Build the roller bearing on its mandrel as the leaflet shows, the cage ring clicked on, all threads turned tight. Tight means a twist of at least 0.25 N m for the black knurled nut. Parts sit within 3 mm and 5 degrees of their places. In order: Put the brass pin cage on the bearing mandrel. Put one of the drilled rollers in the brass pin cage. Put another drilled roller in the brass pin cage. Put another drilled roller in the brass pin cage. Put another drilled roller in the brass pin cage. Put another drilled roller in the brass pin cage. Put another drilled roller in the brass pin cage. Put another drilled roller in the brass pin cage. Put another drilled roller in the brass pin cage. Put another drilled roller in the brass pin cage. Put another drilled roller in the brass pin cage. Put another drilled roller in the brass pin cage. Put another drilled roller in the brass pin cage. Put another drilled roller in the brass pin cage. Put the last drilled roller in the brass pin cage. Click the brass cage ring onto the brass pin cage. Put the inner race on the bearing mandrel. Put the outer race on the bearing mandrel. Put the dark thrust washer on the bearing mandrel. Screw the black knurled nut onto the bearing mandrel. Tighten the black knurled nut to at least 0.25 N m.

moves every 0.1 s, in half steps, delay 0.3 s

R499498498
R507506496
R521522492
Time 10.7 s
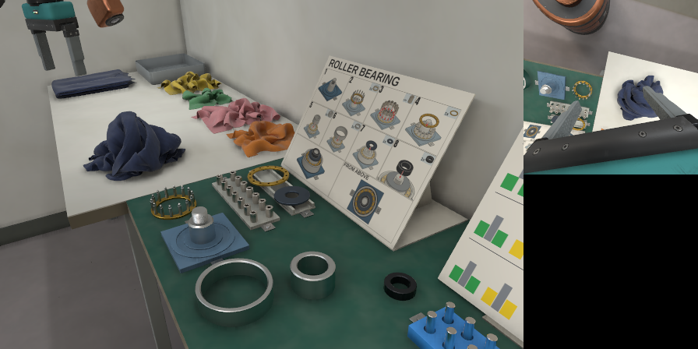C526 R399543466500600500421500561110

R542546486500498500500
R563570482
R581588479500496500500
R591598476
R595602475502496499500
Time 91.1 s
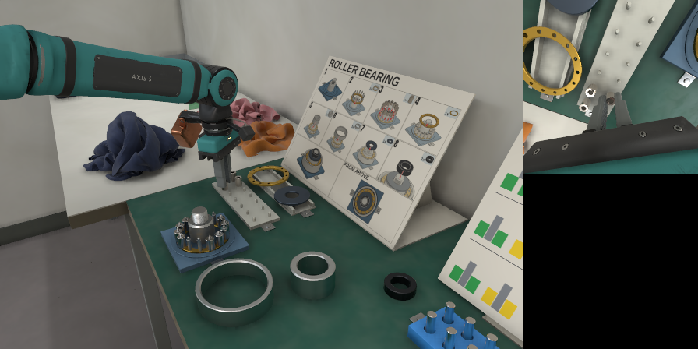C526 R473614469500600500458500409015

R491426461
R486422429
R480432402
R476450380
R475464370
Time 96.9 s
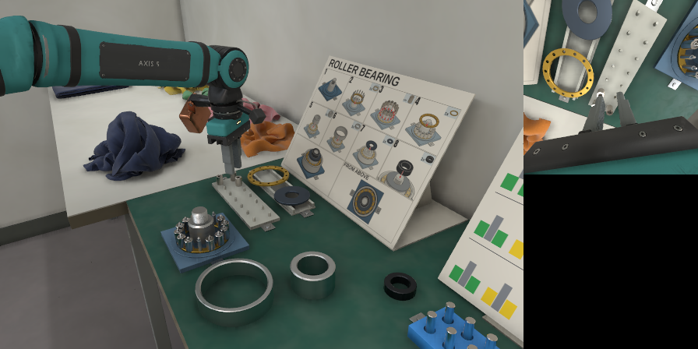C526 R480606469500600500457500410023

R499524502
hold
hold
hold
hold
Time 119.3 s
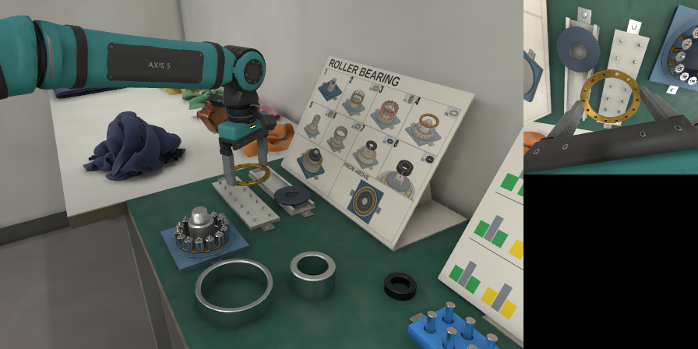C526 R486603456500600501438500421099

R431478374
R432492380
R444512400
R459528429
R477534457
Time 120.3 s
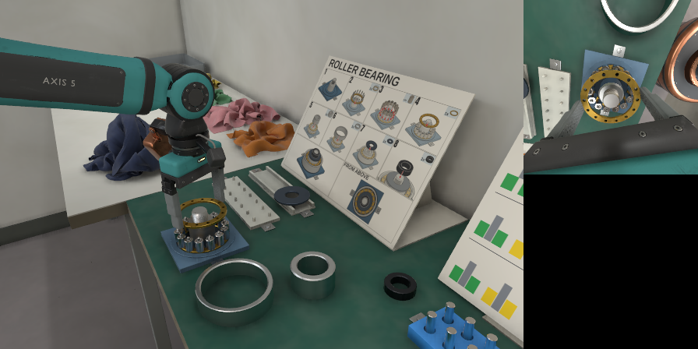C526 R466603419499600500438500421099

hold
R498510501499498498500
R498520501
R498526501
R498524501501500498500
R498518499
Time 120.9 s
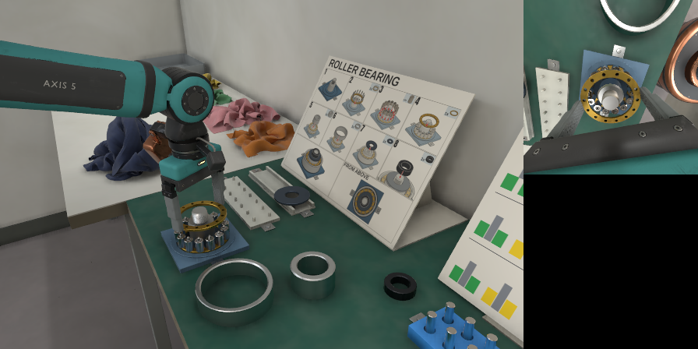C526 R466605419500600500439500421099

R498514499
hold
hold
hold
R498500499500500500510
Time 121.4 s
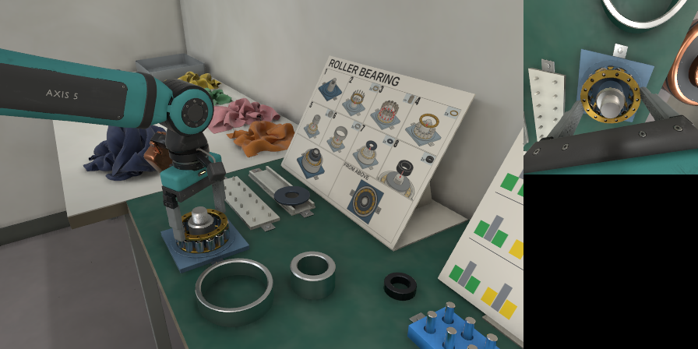C526 R466609419501600500439501421099

R498500499500500500509
hold
hold
R498494501
R498486501
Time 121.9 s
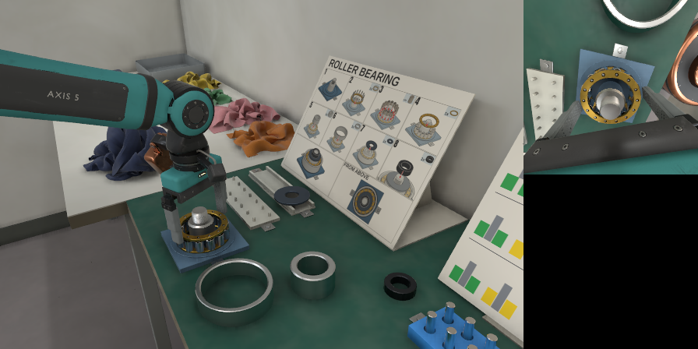C526 R466610419500600500439500421108

R498482501
hold
hold
hold
hold
R499498498500500500487
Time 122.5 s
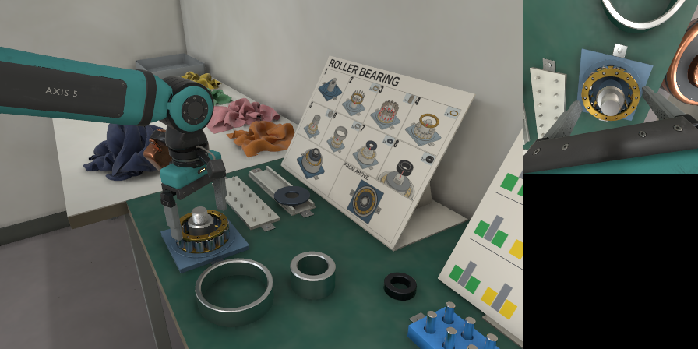C526 R466608420500600500439500421108

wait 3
R498500499
R498506499
R498512501
R498516501
R498520501
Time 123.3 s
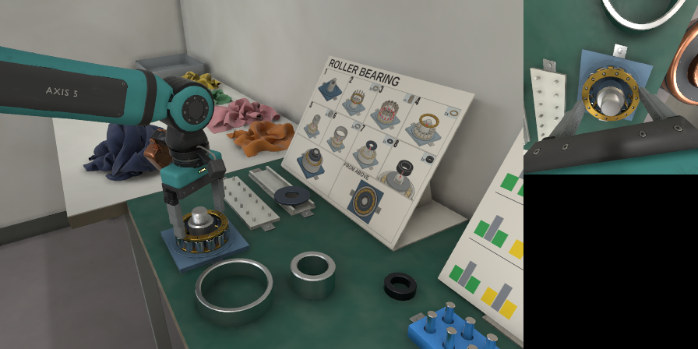C526 R466608419500600500439500421095

R498524501
R498526501
hold
R498520501
R498512501
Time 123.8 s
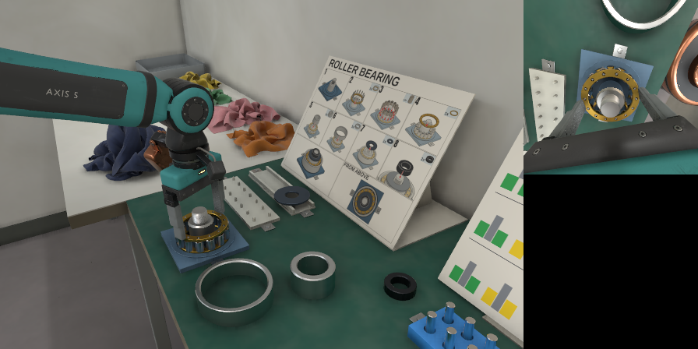C526 R466609419500600500439500421095

R498504501
R498496501
R498494501
R498492499
R498492499500500500513
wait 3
R498500499
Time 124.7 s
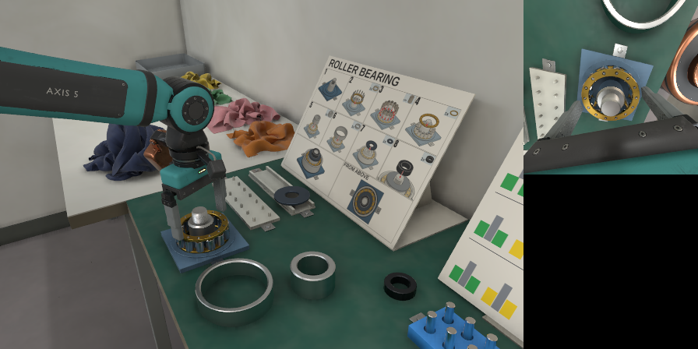C526 R466608420500600500439500421108

R498506499
R498510499
hold
R500504500
hold
hold
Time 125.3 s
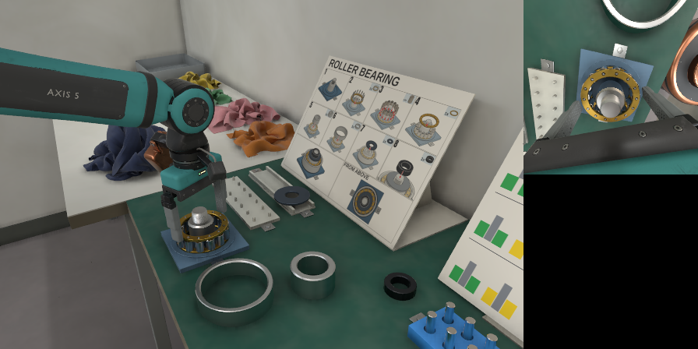C526 R466610419500600500439500421108

R498498499
hold
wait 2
R498498501502500499486
hold
hold
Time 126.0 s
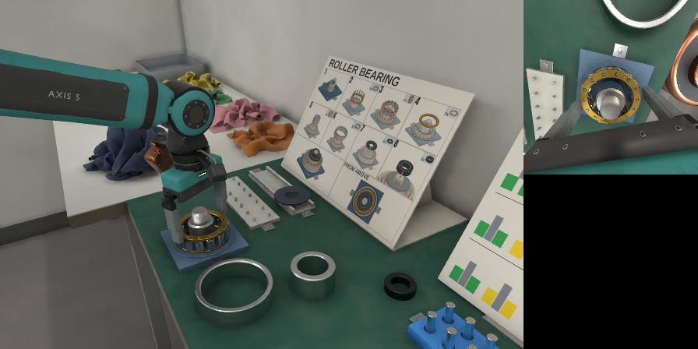C526 R466610419500600500439500421108

hold
hold
R498494499500500500493
R498492499500500500504
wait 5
R500496500
R500498500499500498510
R499498498499500498509
R498500499
hold
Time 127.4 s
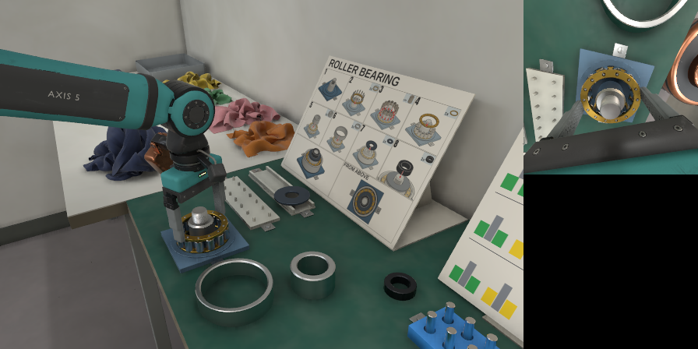C526 R466610419500600500439500421099

R498496501
R499484498
R505468494
R522458483
R545456468
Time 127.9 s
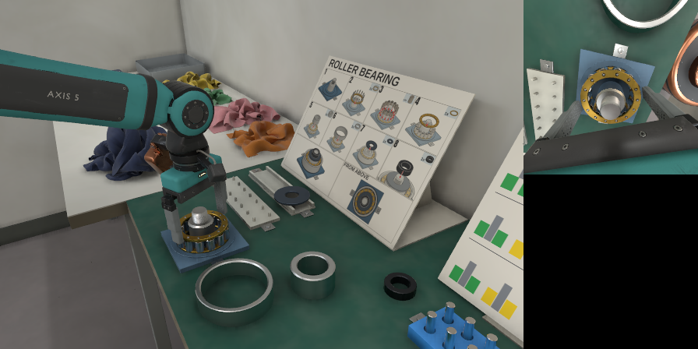C526 R466610419501600500439500421108

R571462450
R590470437500500500482
R602478429
R608484425
R609486425
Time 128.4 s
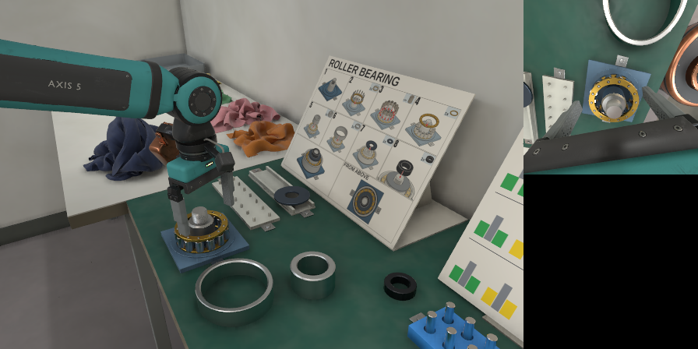C526 R472603416501600500439500421108

R609488425
R609490425
R608494425
R602502427
R591512434
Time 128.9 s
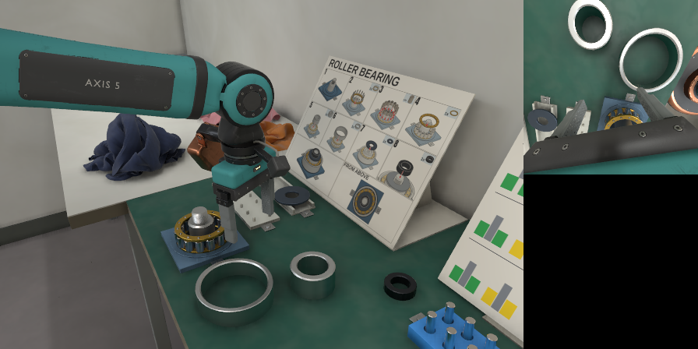C526 R493600401500600500439500421090

R569522451
R543530469
R520526484
R507518494
R501508498
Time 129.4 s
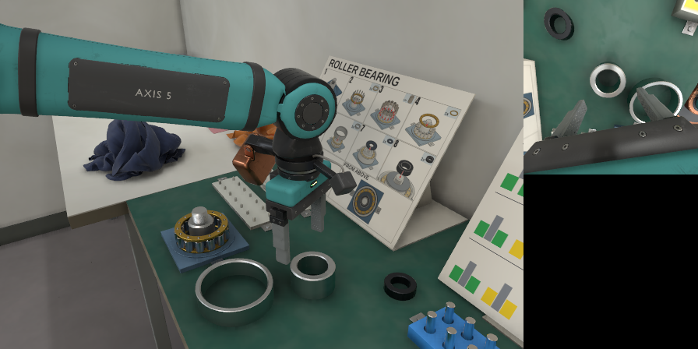C526 R513602388500600500439500421090

hold
hold
hold
hold
hold
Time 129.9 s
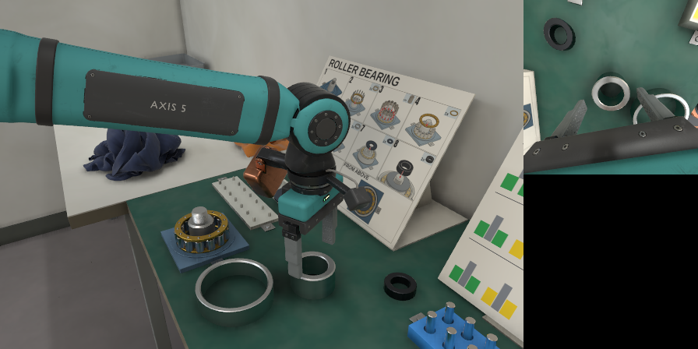C526 R516606386500600500439500421090

R496496501
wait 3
R496514499
R496528499501502502500
R496534499
R496528499
R496516499
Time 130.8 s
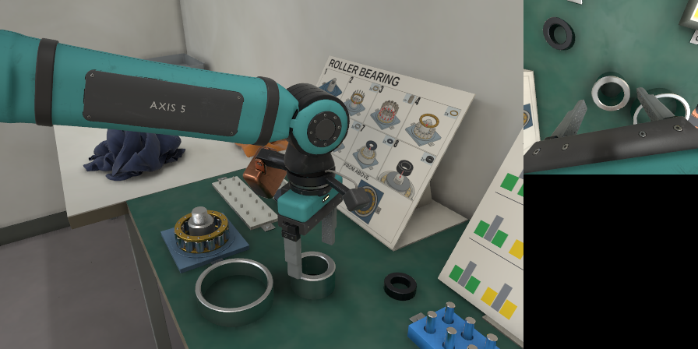C526 R516607386501600500439500421090

hold
R498500501
hold
hold
R498496501500500500475
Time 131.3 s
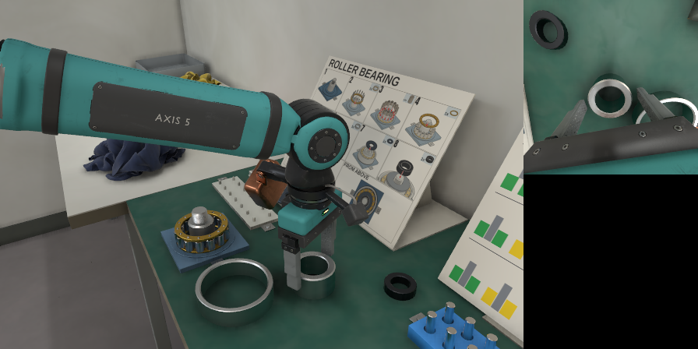C526 R516611386500600500438500421090

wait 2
R498498499
R496488499
R494472502
R482450509499500498490
R459430524
R433422542
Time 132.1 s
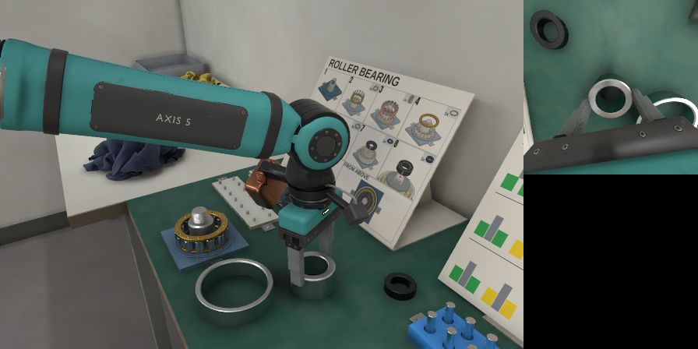C526 R516611386499600500438500421073

R412430556
R400442566
R395452570
R391456571
R389460571
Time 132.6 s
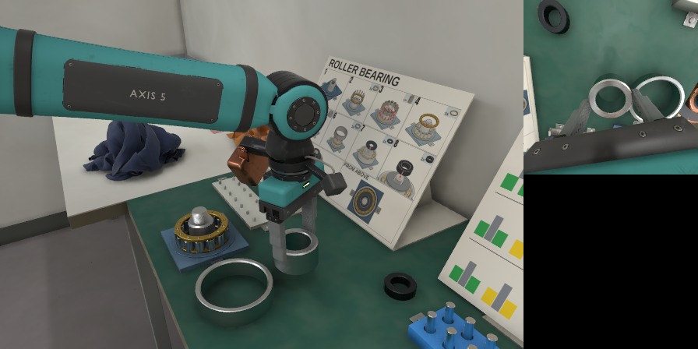C526 R507601391500600500438500422073

R387462572
R388466574
R389474571
R397484567
R414498556
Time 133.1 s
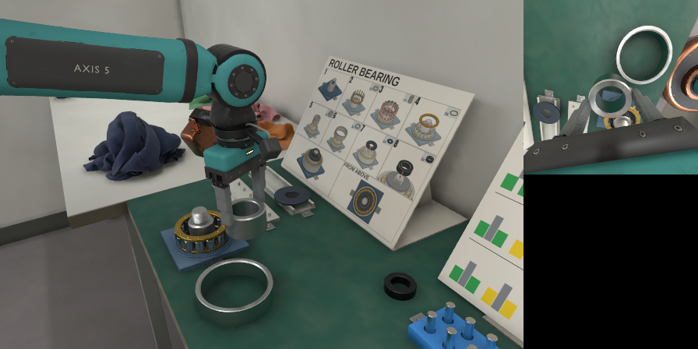C526 R487593405500600500438500421073

R439514540
R463520523
R482516511
R492508502
hold
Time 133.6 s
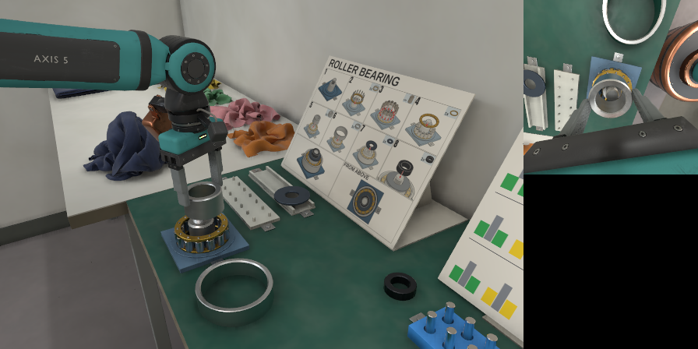C526 R468592418500600500438500421073

hold
hold
R498508501
R499522502
R499534502
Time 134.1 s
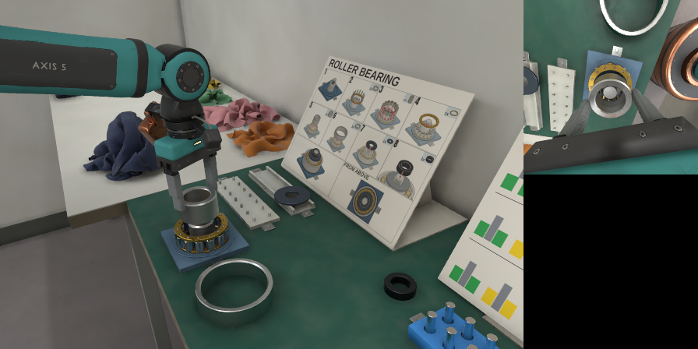C526 R466595419500600500438500421073

R498538501
R496540499
R498542501502498499500
R498536499
R498528499
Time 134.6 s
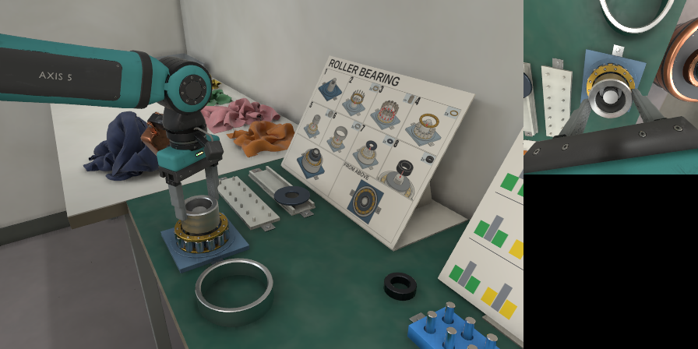C526 R466601420500600500438500421073

R498512499
hold
hold
R498500501500500500510
R498500501500500500509
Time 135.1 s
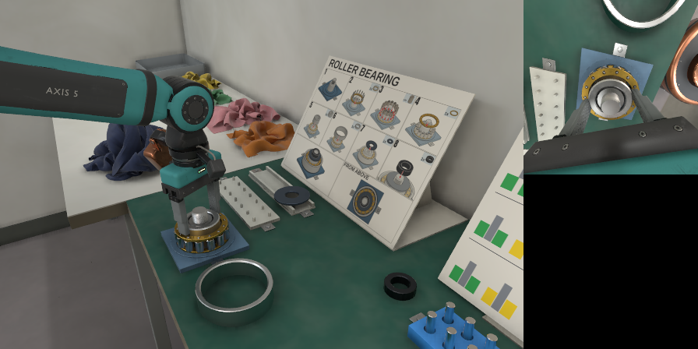C526 R466608420500600500439500421073

hold
hold
R499496498
R499482496
R502468491
R510458470
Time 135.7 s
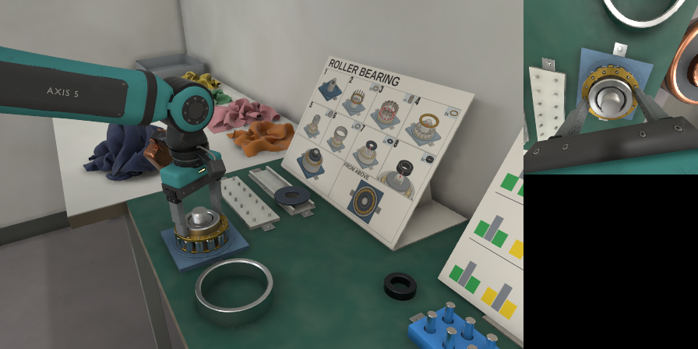C526 R466608420500600500439500421082

R524456445
R540464414
R550476390500502500496
R556488376
R559496371
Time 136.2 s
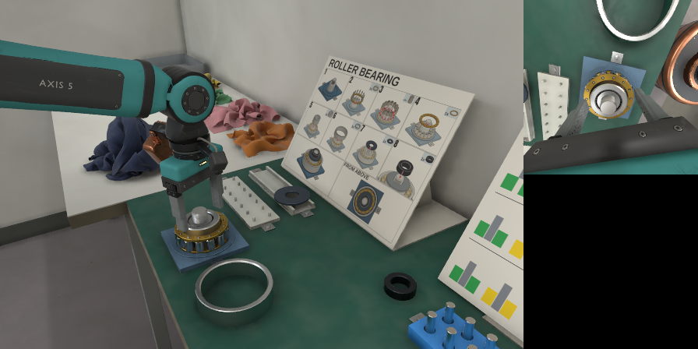C526 R468602415500600500439500421082

R557506371
R553516381
R540528407
R525536437
R513532465
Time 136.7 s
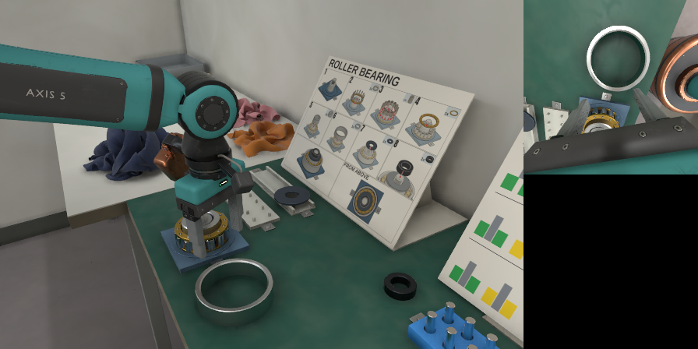C526 R479601391499600501438500421078

R504524484
hold
hold
hold
hold
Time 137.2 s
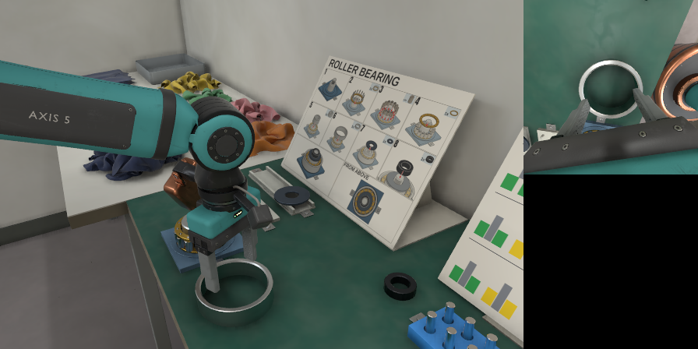C526 R484607380500600501438500421078

R498512499
R499524498499498498500
R499530498
R498526499
hold
hold
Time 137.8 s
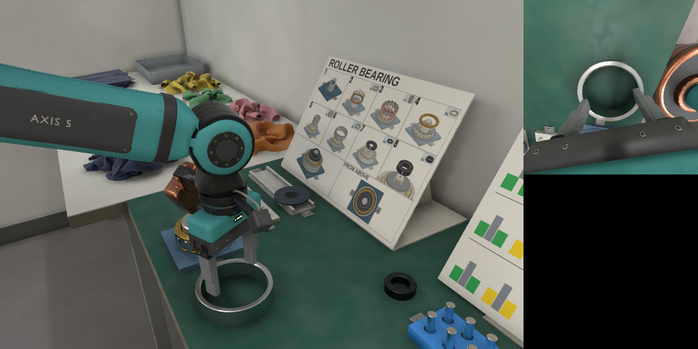C526 R484609380500600500438500421078

R498500501
hold
hold
hold
R498496499500500500511
hold
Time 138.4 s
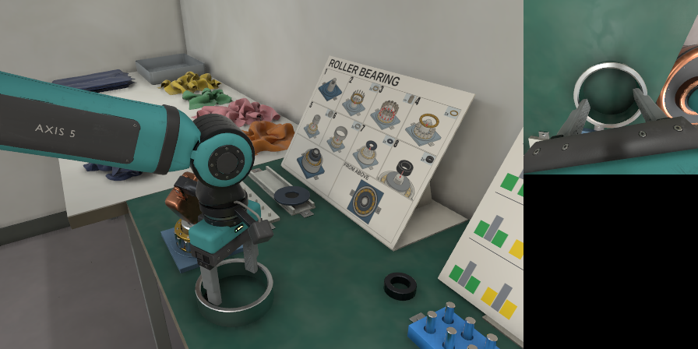C526 R484613380500600500439500421078

hold
hold
R498494501500500500509
R498478501
R495458506
R488430522
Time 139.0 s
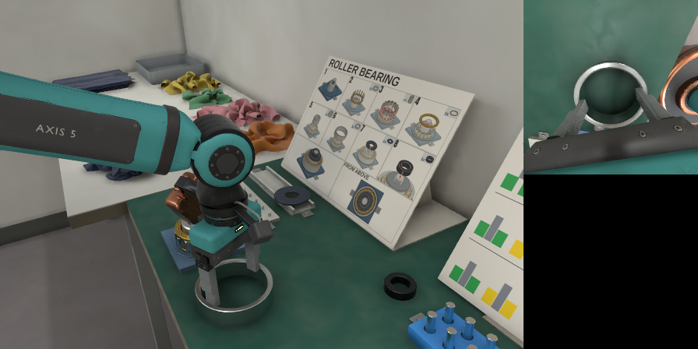C526 R484613380500600500439500421086

R477412542
R465412568
R457418589
R449430604
R447440613
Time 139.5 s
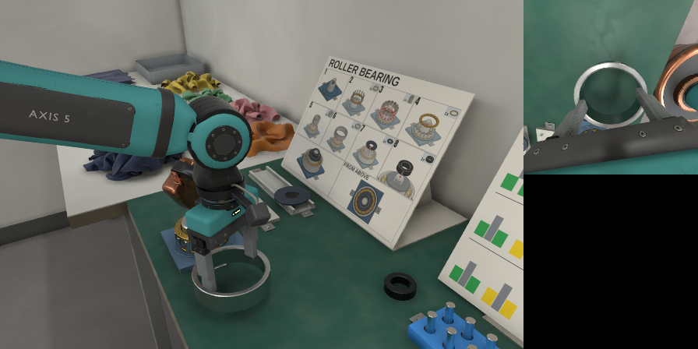C526 R483605383500600500439500421087

R444454616502500499500
R444468616
R447494605
R456516587
R469534559
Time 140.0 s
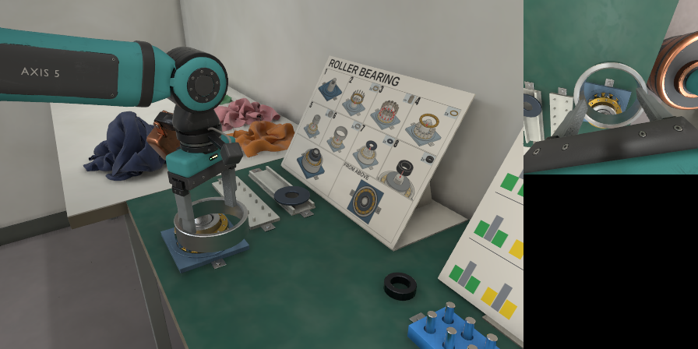C526 R474593403500600500439500421087

R483538534
R491530513
R495518506
R496506501
hold
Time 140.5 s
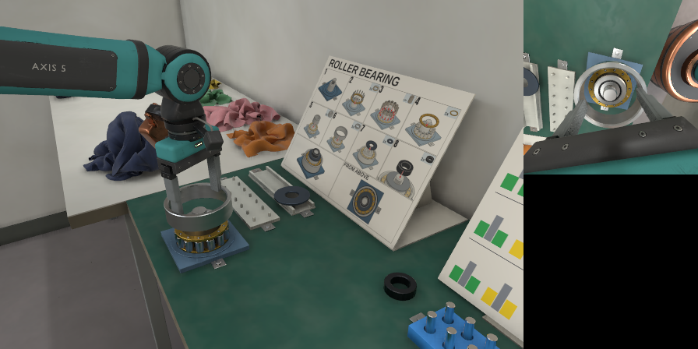C526 R467595418500600500439500421088

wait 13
R498494499
hold
hold
R499502498
R499512498500502500500
R499522498
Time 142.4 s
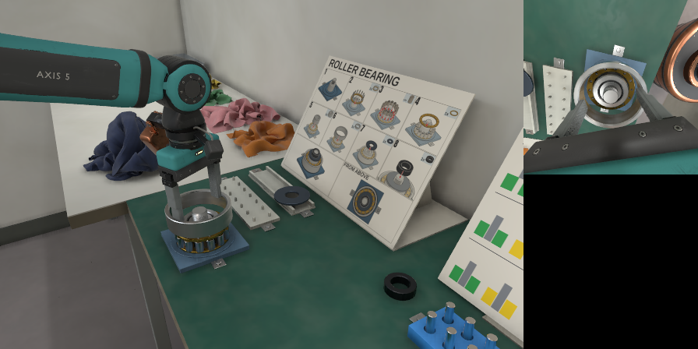C526 R466600420500600500439500421088

R499524498
R498526499
R498526499
R498522501
R498516499
